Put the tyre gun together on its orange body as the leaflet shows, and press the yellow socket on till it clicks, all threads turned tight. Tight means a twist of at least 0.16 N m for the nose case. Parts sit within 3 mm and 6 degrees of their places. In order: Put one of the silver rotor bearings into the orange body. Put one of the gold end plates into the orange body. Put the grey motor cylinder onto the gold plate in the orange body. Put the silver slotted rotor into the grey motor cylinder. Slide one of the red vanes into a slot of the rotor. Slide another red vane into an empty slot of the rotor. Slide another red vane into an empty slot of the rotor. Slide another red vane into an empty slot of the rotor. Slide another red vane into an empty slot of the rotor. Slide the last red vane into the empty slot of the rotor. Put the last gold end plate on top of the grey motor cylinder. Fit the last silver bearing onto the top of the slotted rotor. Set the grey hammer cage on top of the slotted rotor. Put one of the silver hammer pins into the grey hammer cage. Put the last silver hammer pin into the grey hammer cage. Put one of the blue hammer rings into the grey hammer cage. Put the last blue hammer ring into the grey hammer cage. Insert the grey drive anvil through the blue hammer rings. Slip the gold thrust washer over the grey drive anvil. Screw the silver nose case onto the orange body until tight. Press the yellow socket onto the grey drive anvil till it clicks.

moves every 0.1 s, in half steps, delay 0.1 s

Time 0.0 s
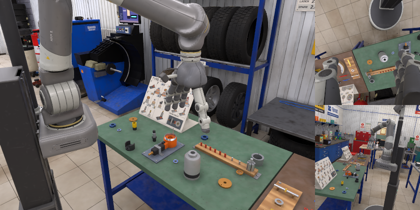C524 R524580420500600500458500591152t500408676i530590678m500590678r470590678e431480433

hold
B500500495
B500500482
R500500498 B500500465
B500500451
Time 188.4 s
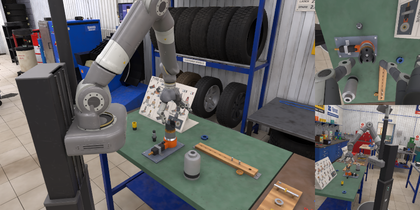C524 R518639531502600501579498562062t500456676i530624657m500542678r470624657e496496468

R570502459502512498500t500512500m500488500
R582508452502516498500t500512500m500488500
R588512450500520498500t500512500m500489500
R590518448500520498500t500502499m500497499
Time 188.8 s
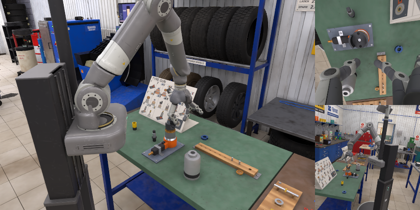C524 R532639522503600502584497554032t500470676i530624657m500526678r470624657e500497462

R590520448502520498500t500506498i500498502m500491497r500496503e537526472
R590522448502522498500t500501500i500500499m500499500r500500499e537528472
R588524448500524496500t500505499i500499501m500493498r500499501e535530480
R588528450500522496500t500508498i500496504m500489496r500495504
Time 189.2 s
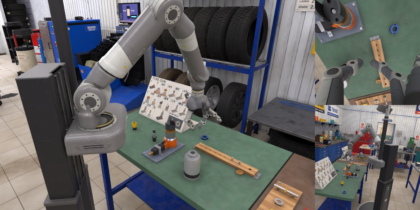C524 R553644511503600502592496539017t500477675i530624658m500518677r470622659e508503456

R588530452500522496500t500501501i500503497m500501501r500502499
R586534448500522496500t500500501i500503497m500501501r500502498
R584538450500522496500t500503499i500499501m500496499r500497502
R580546454500520496500t500499501i500502498m500504502r500501499
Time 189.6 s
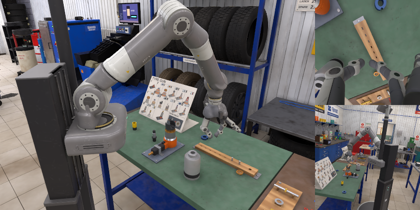C524 R572651499506600501597494523011t500480675i530623659m500515676r470624658e516512452

R576552457500518496500m500505502r500503497
R562556465500516496500r500504497
R545554474500512496500i500504496r500505496
R525542487500508496500i500503497
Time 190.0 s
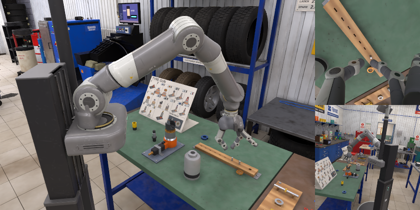C524 R589662489507600501599493508014t500480676i530621660m500518678r470619662e525524451

R508528496r500504496
R500514500
R500502500500500498500i500503497r500503497
Rr500505496
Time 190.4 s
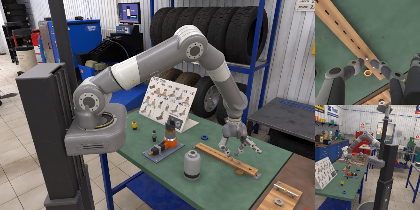C524 R592669488508600500600492505015t500479676i530620661m500518678r470621660e528530451

Ri500503497
R500502500i500503497r500503498
R500510500i500503497
R500518500i500503497
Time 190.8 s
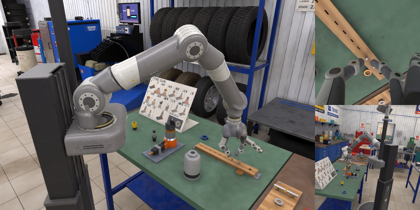C524 R592669488509600500600491504015t500479676i530618663m500518678r470625656e528529451

R500522500i500503497
R500520500
R502514500i500505496
R502510500
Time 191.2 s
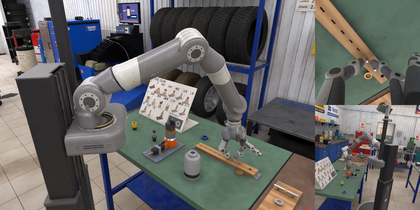C524 R592674488508600500600492504015t500479676i530616665m500518678r470624658e529532452

R500508500i500506495
R498506500i500505496
Ri500504496
R500502500
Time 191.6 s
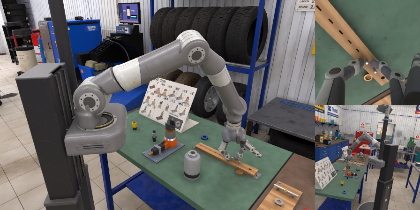C524 R593676488509600500600491504015t500479676i530621660m500518678r470624658e530534452

Rt500504500i500502498m500496500
Rt500505500
Rm500495500
Rt500505500m500495500
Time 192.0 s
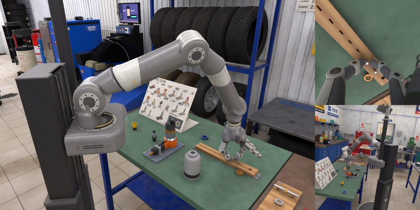C524 R593676488508600500600492504010t500482676i530624657m500516678r470624658e530534452

Rt500505500m500495500
Rt500501500m500499500
Rt500504498i500498502m500493497r500499500
Rt500508496i500493506m500486493r500496503
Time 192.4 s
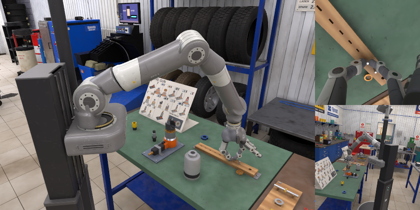C524 R593676488508600500600492504005t500485676i530625657m500513679r470624658e530534452

Rt500511495i500493506m500483492r500493506
Ri500492506r500493505
Ri500492506m500483493r500494504
R500496500i500492506r500495503
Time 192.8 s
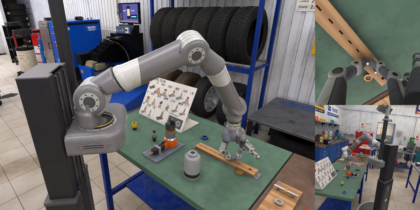C524 R593676488508600500600492504002t500486675i530617663m500512677r470614666e530534452

R500494500i500492505r500492505
R500490500i500492505r500492505
R500488500i500492505r500492504
R500484500i500492505r500495503
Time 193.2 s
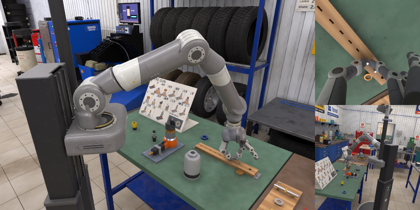C524 R593675488509600500600491504002t500486675i530607670m500511678r470605671e529533452

R500480500i500493503r500496502e494488492
R500474500i500496502r500495502e492484490
R500470500i500497501r500497501e490482494
R498470500i500496501r500497501e490482496
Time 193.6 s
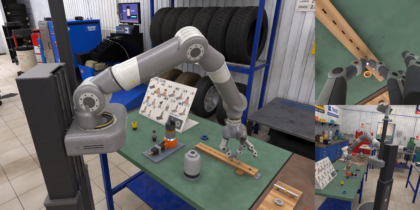C524 R593670488509600500600491504002t500486675i530598675m500511678r470599675e528530451

R498474500e492484496
R500484500
hold
hold
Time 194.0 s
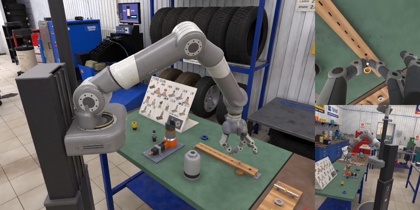C524 R592665488509600500600491504002t500486675i530594676m500511678r470596676e526527450

R496486502500504500500
R488470505500508500500
R469458517500512500500
R451454528500516500500
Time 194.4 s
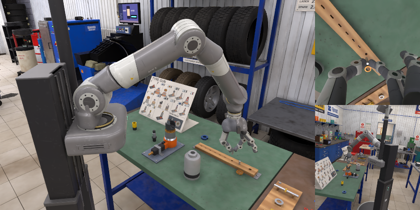C524 R592661488509600500600491501002t500486675i530594676m500511678r470596676e525524451

R434454537500522500500
R424458543500526500500
R420466544498528500500
R418472544498528500500
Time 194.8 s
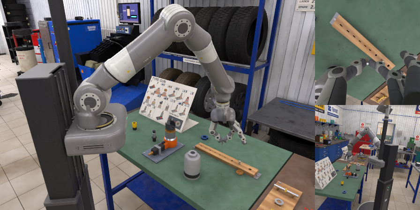C524 R578652496510600499598490485002t500486675i530594676m500511678r470596676e515511457

R416474546500528502500
R416476546500530502500e455464532
R416480546500530500500e454468534
R416482546500530500500e452472538
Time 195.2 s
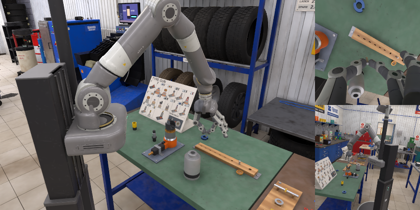C524 R559646506509600497592490463002t500486675i530594676m500511678r470596676e504502466

R414484546498530500500e452476538
R414486546498528500500
R416490546500526502500
R418494546500524502500
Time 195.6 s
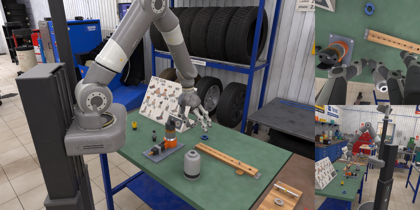C524 R540642517509599494581489442002t500486675i530594676m500511678r470596676e493496474

R426498543500522500500
R436502535500516500500
R457508522500510500500
R477510511500506502500
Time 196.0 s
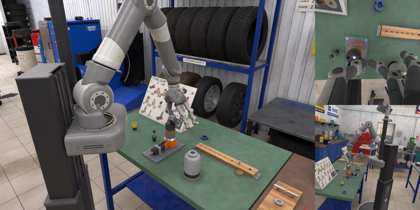C524 R523641526508599492570489430002t500486675i530594676m500511678r470596676e485494481

R492506504
R498502502
hold
hold
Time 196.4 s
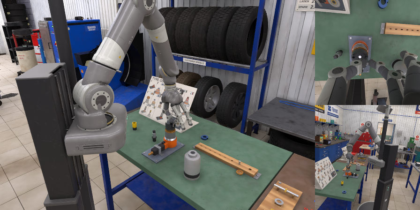C524 R520643528507599492568489428002t500486675i530594676m500511678r470596676e485494483

R500504500
R498506500
R498508500
R500508498
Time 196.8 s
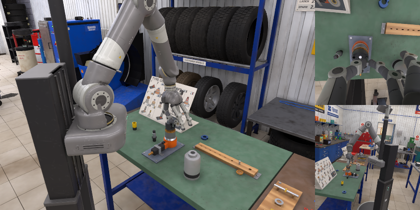C524 R520644528507599492569489428002t500486675i530594676m500511678r470596676e485495484

R500508498
R500508500
R500506500500500498500
hold
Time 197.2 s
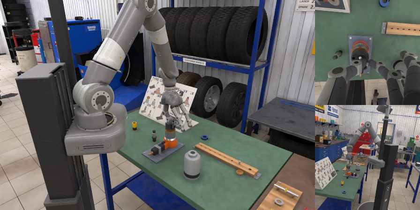C524 R520646528507599492568489428002t500486675i530594676m500511678r470596676e486496485

hold
hold
R500500500
R500502500t500508497m500487495r500499500
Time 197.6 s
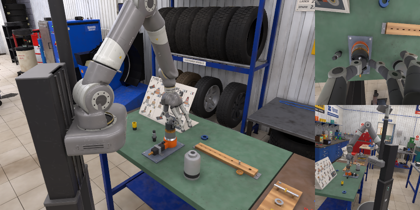C524 R520646528508599492568489428002t500486675i530594676m500511678r470596676e485496485

Rt500503499m500496498
Rt500499500m500501500r500501500
Rt500498500m500502500r500501500
Rt500496500m500502500
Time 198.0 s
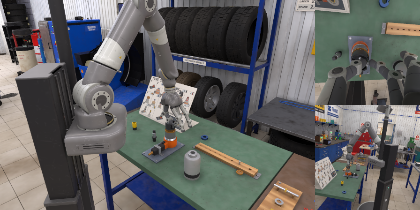C524 R520646528508599492568489428005t500485676i530594676m500513678r470596676e485496485

Rm500502500
Ri500504498m500503500r500503498
Ri500516492r500515492
Rt500499500i500520489r500517490
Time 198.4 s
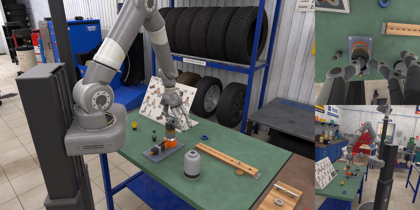C524 R520646528508599492568489428011t500482676i530597675m500516678r470598675e485496485

R500494500i500516490m500501500r500516490
R500488500i500513490r500514489
R498480500t500499500i500510492r500511491
R498474500i500507495r500508494
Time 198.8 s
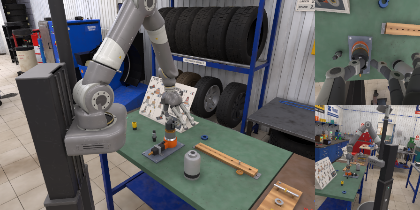C524 R520644528508599492568489428013t500481676i530618662m500517678r470619662e485495485

R500476500
R500482500i500502498
R502488500
Ri500502499
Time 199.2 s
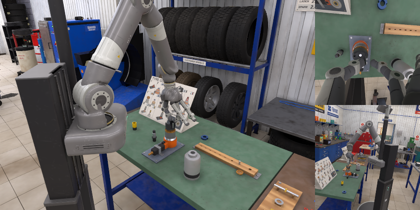C524 R520640528508599492568489428013t500480676i530623658m500517678r470625657e483493482

hold
hold
R512496493t500499500m500501500
R527490483
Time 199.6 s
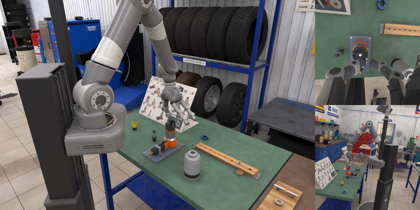C524 R520639528508599492569489428013t500480676i530625657m500517678r470624657e482492482

R547494472
R564500463
R576506455
R582510452
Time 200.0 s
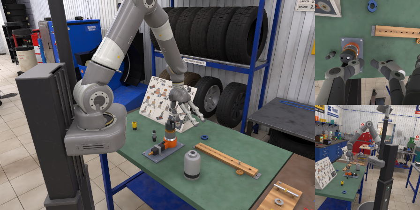C524 R532638521508599492569489428015t500479676i530625657m500518678r470624657e486493478

R584514450502500502500e549522472
R584516448e551524470
R586518448e549526474
R584520450e547530478
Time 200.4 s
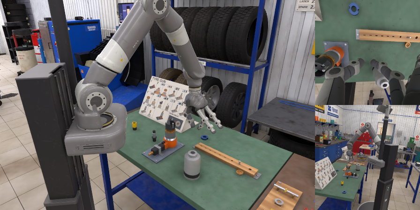C524 R551642509506600493569490428015t500479676i530625657m500518678r470624657e496497472

R582524452e547534478
R582526452
R582526450
R582528452
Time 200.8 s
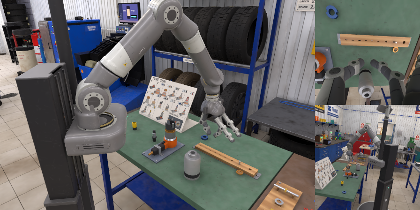C524 R570647498506600493569491428015t500479676i530625657m500518678r470624657e507505467

R580534452
R578538453502502500500
R576544455
R572550457500500498500
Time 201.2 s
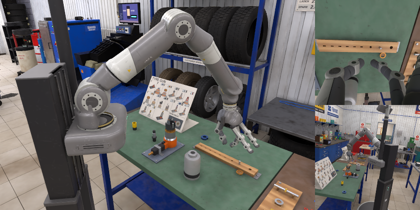C524 R588655488505600494568492427015t500479676i530625657m500518678r470624657e518516462

R558554465
R541552478
R521540487
R508526494
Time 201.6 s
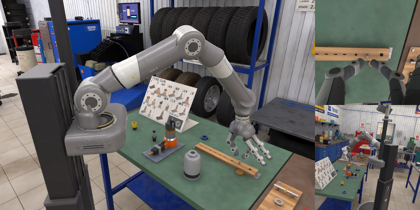C524 R599667481505600493568492428015t500479676i530625657m500518678r470624657e527530459

R502512500
hold
hold
hold
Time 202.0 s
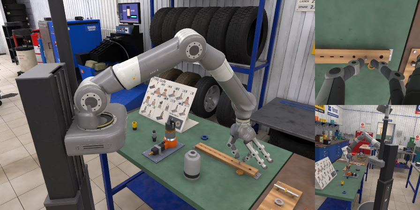C524 R600669480506600493568491428015t500479676i530625657m500518678r470624657e529533459

R498510500
R498520502e508514494
R500522502e508516494
R500520500e506514500
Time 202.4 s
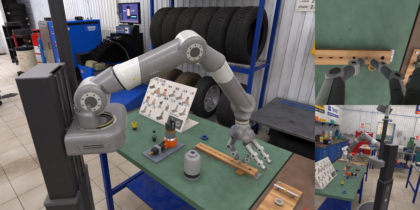C524 R599672481506600493568491427015t500479676i530625657m500518678r470624657e529534459

R500514500e504510502
R500510502
R500508500
R500506500
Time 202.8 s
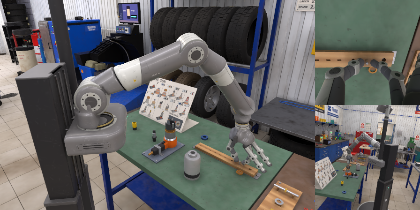C524 R600675481506600493568491428015t500479676i530625657m500518678r470624657e530536459

R500502500
hold
Rt500504500m500495500
hold
Rt500504500m500495500
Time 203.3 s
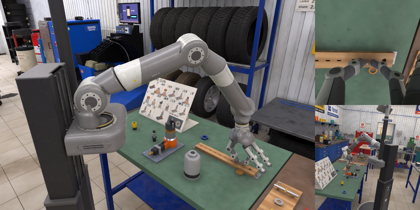C524 R600676481506600493568491428011t500481675i530625657m500516678r470624657e530537459

Rt500504500m500495500
Rt500504501m500495500
Rt500499500m500498499
Rt500504498i500497502m500492496r500499501
Rt500508496i500493506m500486493r500495504
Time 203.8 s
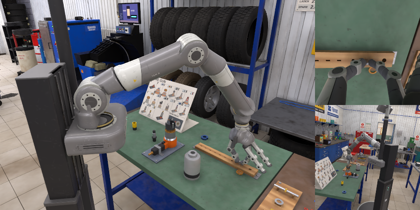C524 R600676481506600493568491428005t500484676i530625657m500512679r470624657e530537459

Rt500511495i500493506m500483492r500491508
Ri500492506m500484493
Rt500507498i500492506m500489496r500492506
Rt500504499i500492506m500494498r500492506
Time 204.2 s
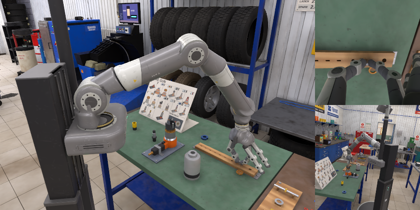C524 R600676481506600493568491428002t500485675i530617663m500511677r470617664e531537459

R500498500i500492505r500493505
R500496500i500492505m500493497r500494504
R500492500i500493504r500498501
R498488500i500493504r500499501
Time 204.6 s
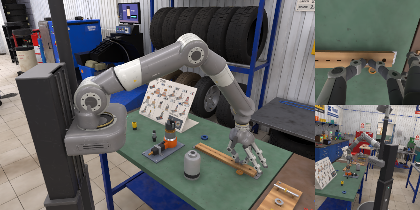C524 R600675481506600493568491428003t500484676i530607670m500511678r470608670e530537459

R498486500r500498501
R500484500
R502478500i500497501r500500499
R500472500r500499501
